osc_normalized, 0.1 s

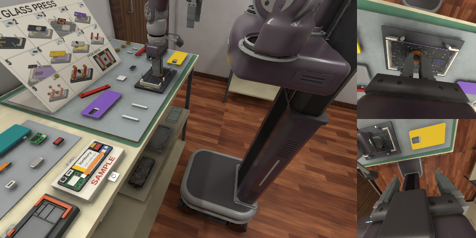R 314 -157 1057, 0 0 -100, 0 -100 0, 94. L 412 -2 883, -1 0 -100, 1 100 0, 18. Base. Camera 141 636 1253, 18 -71 -68, -95 -30 6

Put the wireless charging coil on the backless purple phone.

[0.000, 0.000, 0.000, 0.000, 0.000, 0.000, -1.00, 0.013, -0.003, 0.000, 0.000, 0.000, 0.000, 0.62, 0.000, 0.000, 0.000]
